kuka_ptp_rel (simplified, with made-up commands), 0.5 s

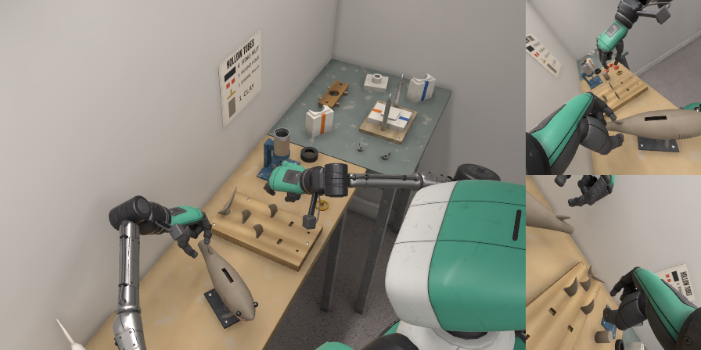R joints 72 40 -67 113 32 -71 29, 566 -73 179, 39 -21 -90, 79 57 22, 14, tips 15 26 124, 15 67 125, 6 44 74, -10 40 66, -21 39 60. L joints 78 46 -63 77 110 -78 -39, 541 169 179, -18 -12 -98, -35 94 -5, 16, tips 15 -25 124, 16 -68 126, 6 -43 73, -10 -40 66, -21 -40 59. Torso joints 275. Base. Camera -103 436 1056, 59 -41 -69, -57 -82 -1

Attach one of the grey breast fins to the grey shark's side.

R: PTP_REL {A1 -0.23, A2 -15.67, A3 -6.52, A4 -15.23, A5 -9.70, A6 -6.93, A7 4.31}
R: GRIP(14.9)
R: SET_thumb({thumb_x 0.2, thumb_y -1.0, thumb_z 0.8})
R: SET_index({index_x 0.0, index_y 3.2, index_z 0.5})
R: SET_little({little_x -1.1, little_y 0.0, little_z 0.8})
L: PTP_REL {A1 -4.80, A2 14.09, A3 -1.17, A4 17.03, A5 -4.69, A6 18.24, A7 19.35}
L: GRIP(15.7)
L: SET_middle({middle_x 0.8, middle_y 0.1, middle_z 1.2})
